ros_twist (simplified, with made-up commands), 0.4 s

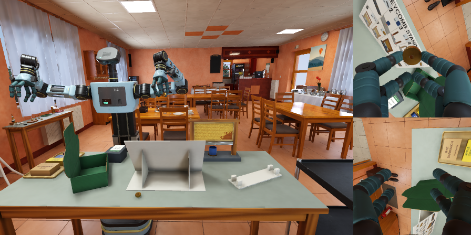R 421 -383 487, 44 0 -90, -90 1 -44, 63, tips 19 -40 131, 19 39 131, -19 39 131, -19 -39 131. L 423 374 491, 44 0 -90, 77 -51 38, 22, tips 18 19 131, 19 -20 130, -19 -8 127, -19 7 127. Base. Camera 1364 456 590, -97 0 -24, 1 100 -2

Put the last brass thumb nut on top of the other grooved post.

right_twist: {linear: {x: 0.002, y: 0.006, z: 0.001}, angular: {x: 0.00, y: 0.00, z: 0.00}}
right_gripper: {position: 0.063}
right_thumb: {thumb_x: 0.000, thumb_y: 0.000, thumb_z: 0.000}
right_index: {index_x: 0.000, index_y: 0.000, index_z: 0.000}
right_middle: {middle_x: 0.000, middle_y: 0.000, middle_z: 0.000}
right_ring: {ring_x: 0.000, ring_y: 0.000, ring_z: 0.000}
left_twist: {linear: {x: 0.002, y: 0.006, z: -0.002}, angular: {x: 0.00, y: 0.00, z: 0.00}}
left_gripper: {position: 0.008}
left_thumb: {thumb_x: 0.000, thumb_y: 0.000, thumb_z: 0.000}
left_index: {index_x: 0.000, index_y: 0.000, index_z: 0.000}
left_middle: {middle_x: 0.000, middle_y: 0.000, middle_z: 0.000}
left_ring: {ring_x: 0.000, ring_y: 0.000, ring_z: 0.000}
cmd_vel: {linear: {x: 0.026, y: 0.128}, angular: {z: 0.383}}
